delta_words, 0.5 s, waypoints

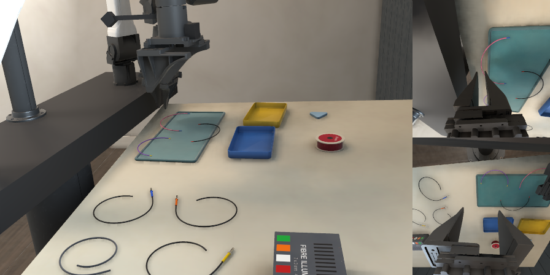R -112 214 872, 0 100 -3, 34 3 94, 75. L -134 328 1097, -18 98 -10, 97 16 -18, 15. Camera 380, -2 36 93, 100 7 0

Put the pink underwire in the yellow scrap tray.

R right 0 tipaway 0 L left 5 down 37 near 2 tipleft 1
